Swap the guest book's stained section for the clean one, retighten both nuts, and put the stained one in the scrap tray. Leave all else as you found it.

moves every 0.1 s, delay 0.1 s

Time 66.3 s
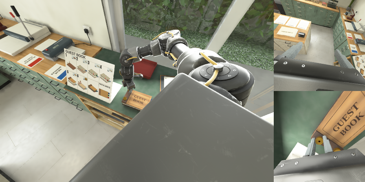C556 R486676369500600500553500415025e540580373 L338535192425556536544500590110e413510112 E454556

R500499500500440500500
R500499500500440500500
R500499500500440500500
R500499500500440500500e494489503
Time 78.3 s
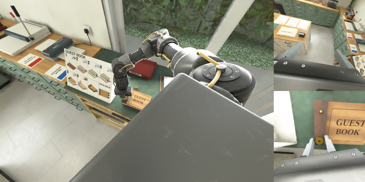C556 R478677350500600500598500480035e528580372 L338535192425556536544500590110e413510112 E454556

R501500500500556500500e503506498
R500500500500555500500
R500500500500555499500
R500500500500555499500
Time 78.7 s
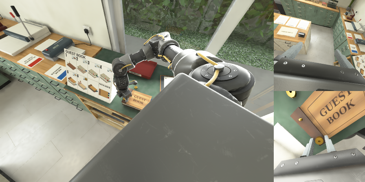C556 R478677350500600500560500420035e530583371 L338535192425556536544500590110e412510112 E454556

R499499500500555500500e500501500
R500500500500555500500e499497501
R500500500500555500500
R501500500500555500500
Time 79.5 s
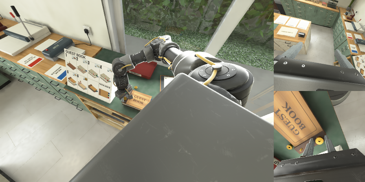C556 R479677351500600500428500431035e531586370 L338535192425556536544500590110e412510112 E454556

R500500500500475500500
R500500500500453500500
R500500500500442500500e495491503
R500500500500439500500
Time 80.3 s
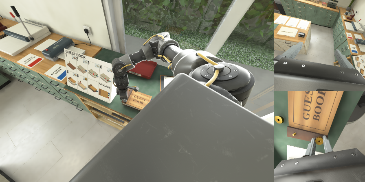C556 R479677351500600500519500402025e529582371 L338535192425556536544500590110e412510112 E454556

R500500499500439500500
R500500499499439500500
R500500499499439500500
R500500499499438500500e494490502
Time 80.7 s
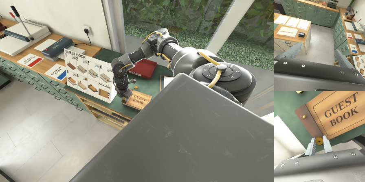C556 R479677350500600500584500446025e528579372 L338535192425556536544500590110e413510112 E454556

R500500499500438500500
R500500499500439500500
R500500499500439500500
R500500499500439500500e493490501
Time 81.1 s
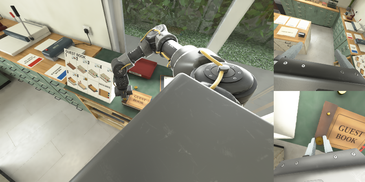C556 R479677351500600500597500523025e525575373 L338535192425556536544500590110e413510112 E454556

R500500499500439500500
R500500499500438500500
R500500499500438500500
R500500499500439500500e492489501
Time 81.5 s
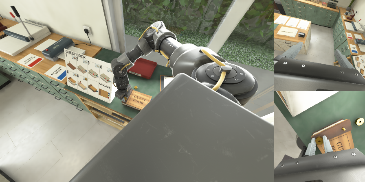C556 R478677351500600500550500586025e523572373 L338535192425556536544500590110e412510112 E454556

R501500499500439500500
R501500500500438500500
R501500500500438500500
R501500500500439500500e497496500
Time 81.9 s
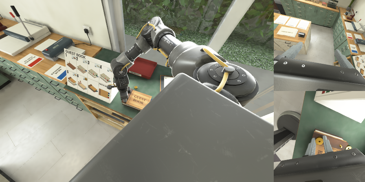C556 R478677350500600500472500596025e520568373 L338535192425556536544500590110e413510112 E454556

R500500500500439500500
R500500500500439500500
R500500500500439500500
R500500500500442500500
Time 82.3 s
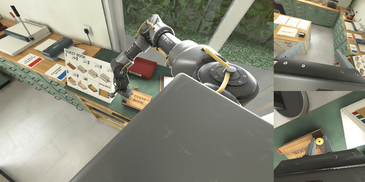C556 R478677350500600500411500546025e518566373 L338535192425556536544500590110e413510112 E454556

R500500500500461500500
hold
hold
hold
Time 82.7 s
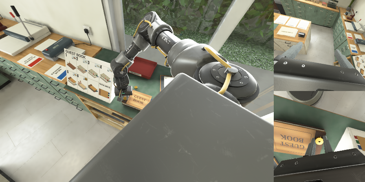C556 R479677350500600500400500493025e517564373 L338535192425556536544500590110e413510112 E454556

hold
R500500500500506500514
R500500500500514500510
R500500500500532500500
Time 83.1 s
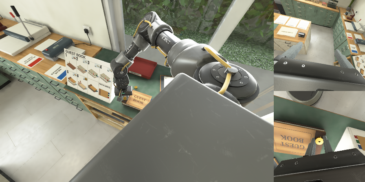C556 R479677350500600500400500498025e516564373 L338535192425556536544500590110e413510112 E454556

R500500500500548500500
R501500500500558500500
R501500500500561500500
R500500501500561500500
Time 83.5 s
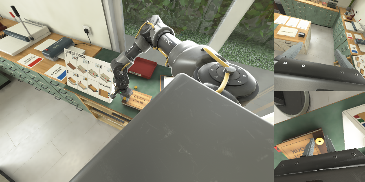C556 R479677350500600500417500556035e519567373 L338535192425556536544500590110e413510112 E454556

R500500500500561500500
R500500500500560500500e506506500
R500500500500561500500
R499500500500561500500
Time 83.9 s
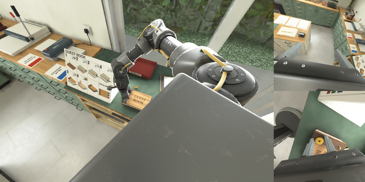C556 R479677350500600500483500599035e522571373 L338535192425556536544500590110e413510112 E454556

R500500500500560500500
R500500500500561500500
R501500500500561500500
R500500500500561500500e504507499
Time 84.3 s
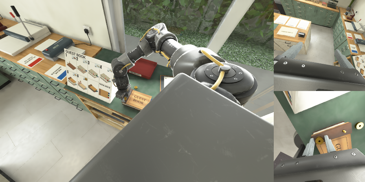C556 R479677350500600500559500581035e525574373 L338535192425556536544500590110e413510112 E454556

R500500500500561499500
R499500500500561500500
R500500500500561500500
R501500500500560500500
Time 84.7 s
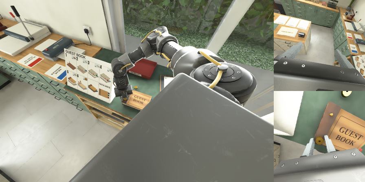C556 R479677350500600500599500513035e527577372 L338535192425556536544500590110e413510112 E454556

R501500500500560499500
R500500500500561500500e502506498
R500500500500561500500
R499500500500561500500
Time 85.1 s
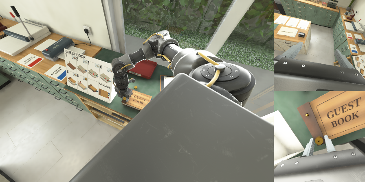C556 R479677350500600500579500438035e529581372 L338535192425556536544500590110e412510112 E454556

R500500500500561500500
R500500500500561500500
R501500500500561500500e500501500
R501500500500561500500e498497501
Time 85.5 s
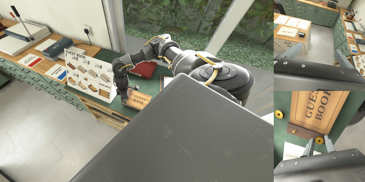C556 R479677350500600500510500401035e531584371 L338535192425556536544500590110e413510112 E454556

R500500500500561500500
R500500500499561500500
R500500500499554500465
R500500500500516500500e499500500
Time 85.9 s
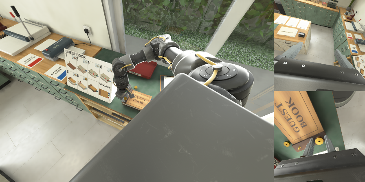C556 R479677351500600500436500423035e531585371 L338535192425556536544500590110e413510112 E454556

R500500500500474500500
R500500500500446500500
R500499500500438500500
R500499500500437500500
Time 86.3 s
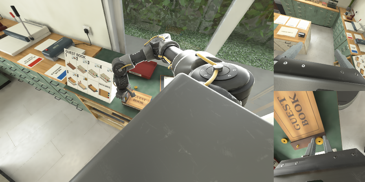C556 R479677351500600500463500407024e530584371 L338535192425556536544500590110e413510112 E454556

R500499500500437500500e494491502
R500499500500438500500
R500499500500438500500
R500499500500438500500e495489503
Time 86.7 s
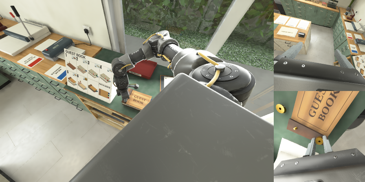C556 R479677350500600500543500410024e529581371 L338535192425556536544500590110e413510112 E454556

R500499500500438500500
R500499500500438500500
R500499499500437500500
R500499499500438500500e494490502
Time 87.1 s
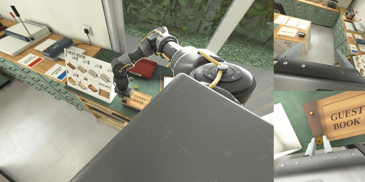C556 R479677350500600500595500470024e527578372 L338535192425556536544500590110e413510112 E454556

R500499499499438500500
R500499499499438500500
R500499499500438500500e494488502
R500499499500438500500
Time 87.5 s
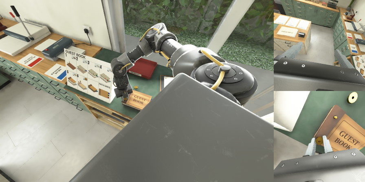C556 R479676350500600500588500548024e524574373 L338535192425556536544500590110e413510112 E454556

R500499500500438500500
R500499500499438500500
R500499500499438500500
R500499500499438500500e493488501
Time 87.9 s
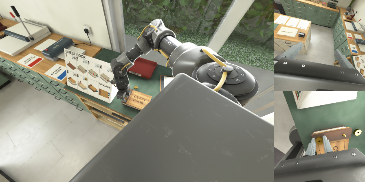C556 R479677351500600500524500597024e522570373 L338535192425556536544500590110e413510112 E454556

R500499500499438500500
R500499500499438500500e495493500
R500499500500438500500
R500499500500438500500
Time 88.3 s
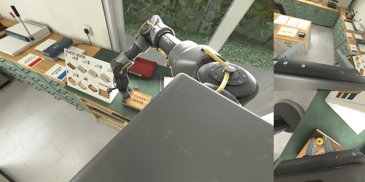C556 R479677350500600500446500584024e519567373 L338535192425556536544500590110e413510112 E454556

R500499500499438500500e500500500
R500499500499438500500
R500499500500442500500
R500499500500461500500
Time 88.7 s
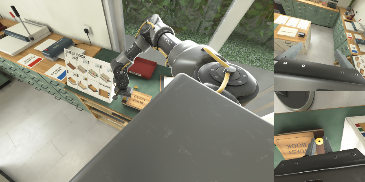C556 R479676350500600500402500518024e519566373 L338535192425556536544500590110e413510112 E454556

R500499500500482500500
hold
hold
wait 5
R500499500500506500515
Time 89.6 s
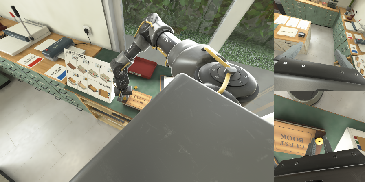C556 R479676350500600500400500493024e518565373 L338535192425556536544500590110e413510112 E454556

R500499500500514500511
R500499500500532500500
R501500500500548500500
R500500500500558500500
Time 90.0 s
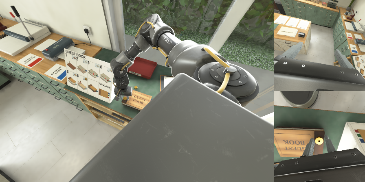C556 R479676350500600500402500520035e519566373 L338535192425556536544500590110e413510112 E454556

R500500500500561500500
R500500500500561500500
R501500500500561500500
R501500500500561499500
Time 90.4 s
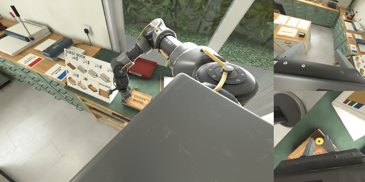C556 R479676350500600500446500584035e522570373 L338535192425556536544500590110e413510112 E454556

R500500500500561499500
R500500500500560500500e504507499
R500500500500560500500
R500500500500560500500
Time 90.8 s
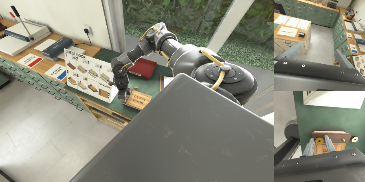C556 R479676350500600500523500597035e525574373 L338535192425556536544500590110e413510112 E454556

R500500500500561500500
R501500500500561500500
R500500500500561500500
R500500500500561499500e501506498
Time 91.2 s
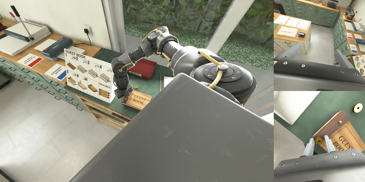C556 R479676350500600499586501551035e527577373 L338535192425556536544500590110e413510112 E454556

R500500500500561499500
R500500500500560500500
R500500500500561500500
R500500500500561500500
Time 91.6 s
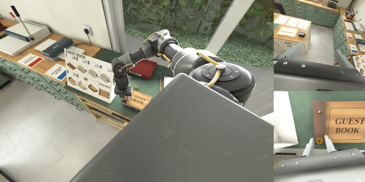C556 R479676350500600500597500474035e529580372 L338535192425556536544500590110e413510112 E454556

R500500500500561499500
R501500500500560499500e501506498
R500500500500561500500e499500500
R500500500500560500500e498497501
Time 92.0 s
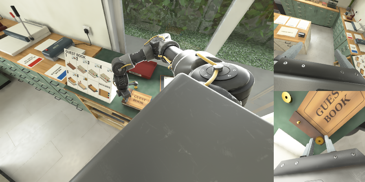C556 R479676350500600500548500412035e530584371 L338535192425556536544500590110e412510112 E454556

R500500500500561500500
R500499500500561500500e500502499
R500500500500561500500e499498500
R500500500500561500500
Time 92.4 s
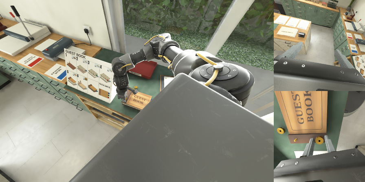C556 R479676351500600500471500404035e530583371 L338535192425556536544500590110e413510112 E454556

R500500500500553500465
R500500499500516500500
R500500500500474500500e497495502
R500500500500446500500
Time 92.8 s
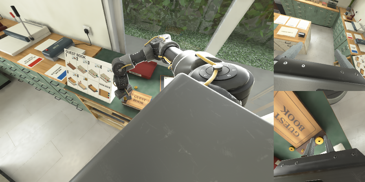C556 R479676350500600500431500428026e531584371 L338535192425556536544500590110e412510112 E454556

R500500500500438500500
R500500500500438500500
R500500500500438500500e495491502
R500500500500438500500
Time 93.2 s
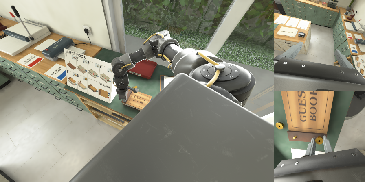C556 R479676350500600500503500400025e529581372 L338535192425556536544500590110e413510112 E454556

R500500500500438500500
R500500500500438500500e494490502
R500500500500438500500
R500500500500437500500
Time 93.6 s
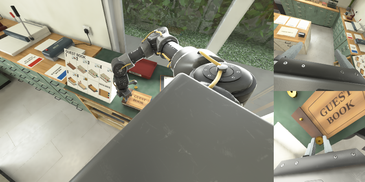C556 R478676350500600500575500434025e527578372 L338535192425556536544500590110e412510112 E454556

R500500500500438500500
R500500500500438500500e494489502
R500500500500439500500
R500500500500439500500
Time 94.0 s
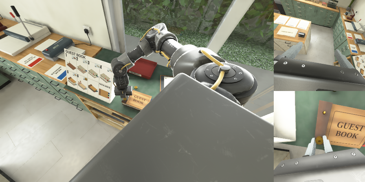C556 R478676350500600500599500510025e525574373 L338535192425556536544500590110e412510112 E454556

R500500500500438500500
R500500500500438500500
R500500500500438500500e492489501
R500500500500438500500
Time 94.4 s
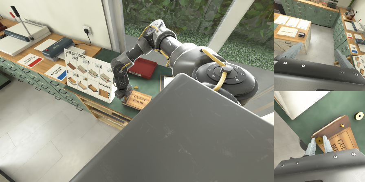C556 R479676350500600500561500579025e523571373 L338535192425556536544500590110e412510112 E454556

R500500500500438500500
R500500500500438500500
R500500500500438500500e497496500
R500500500500437500500
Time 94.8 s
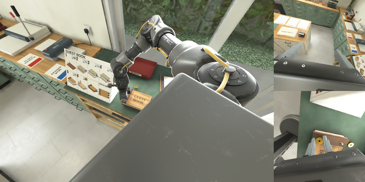C556 R479676350500600500484500599025e520567373 L338535192425556536544500590110e413510112 E454556

R500500500500438500500
R500500500500438500500e501501500
R500500500500438500500
R500500500500438500500
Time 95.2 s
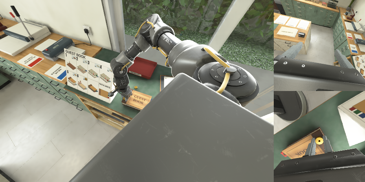C556 R479676350500600500417500556025e519566373 L338535192425556536544500590110e413510112 E454556

R500500500500442500500
R500500500500460500500
hold
hold
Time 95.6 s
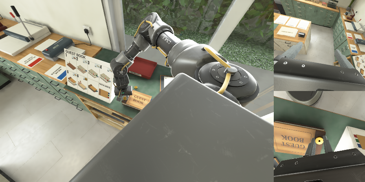C556 R479676351500600500400500494025e517565373 L338535192425556536544500590110e413510112 E454556

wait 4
R500501500
hold
hold
R500501500500505500514
R500501500500514500510
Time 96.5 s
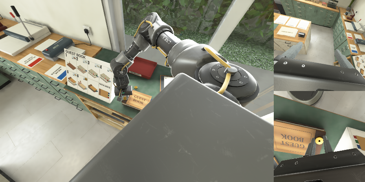C556 R478676351500600500400500494025e517564373 L338535192425556536544500590110e412510112 E454556

R500501500500532500500
R500501500500548500500
R501500500500558500500e506508500
R500499500500561500500
